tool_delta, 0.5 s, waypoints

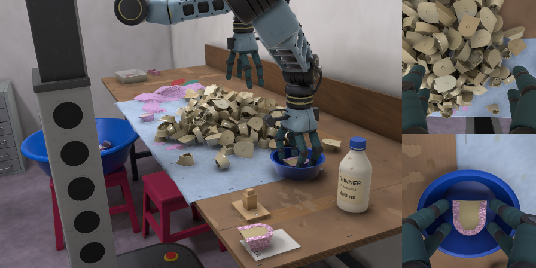R 210 397 860, -1 100 0, -37 -1 93, 52, tips 19 -34 130, 19 34 131, -19 34 131, -19 -34 131. L 114 255 1134, 0 100 0, 38 0 -92, 112, tips 19 66 131, 19 -66 131, -19 -66 131, -19 66 131. Base. Camera 430, -2 35 94, 100 5 0

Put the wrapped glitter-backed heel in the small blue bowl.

R524500412500500500501t500500501i500500500m500500500r500499500 L500500500500500500500 B500500500
